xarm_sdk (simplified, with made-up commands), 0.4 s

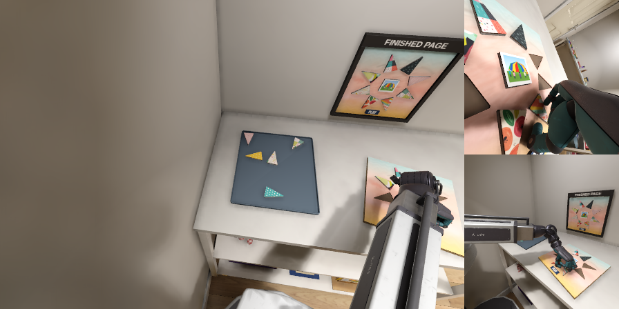R 589 -223 13, -30 -21 -93, 57 -82 0, 19, tips 17 21 105, 17 75 105, 6 37 87, -9 31 78, -18 32 70. Base. Camera 20 206 770, 55 29 -78, 48 -88 0
arm.set_servo_cartesian([589.3, -222.9, 13.4, -179.9, 21.4, 35.1])
arm.set_gripper_position(178)
arm.move_thumb(16.9, 21.5, 105.1)
arm.move_index(16.8, 75.3, 105.5)
arm.move_middle(6.2, 36.5, 86.6)
arm.move_ring(-8.6, 31.0, 78.2)
arm.move_little(-17.8, 32.1, 69.8)
base.move(0.0, 0.0, 0.0)

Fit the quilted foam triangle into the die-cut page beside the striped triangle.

arm.set_servo_cartesian([578.5, -224.9, 30.9, -179.9, 21.5, 35.1])
arm.set_gripper_position(171)
arm.move_thumb(16.5, 21.8, 105.3)
arm.move_index(16.1, 74.6, 105.3)
arm.move_middle(6.3, 36.0, 86.1)
arm.move_ring(-8.6, 30.8, 77.0)
arm.move_little(-17.5, 32.3, 69.7)
base.move(0.1, 0.0, 0.0)
